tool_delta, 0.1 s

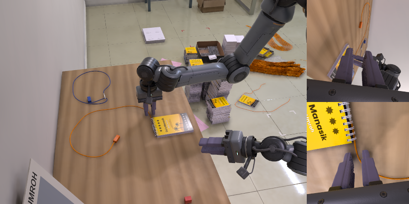R -23 812 874, 0 100 0, -98 0 -20, 18. L 157 720 613, -87 34 35, -32 -94 13, 20. Base. Camera 830, -1 66 75, 100 1 0

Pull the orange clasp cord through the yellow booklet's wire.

R500500507500500500482 L500500500 B500500500
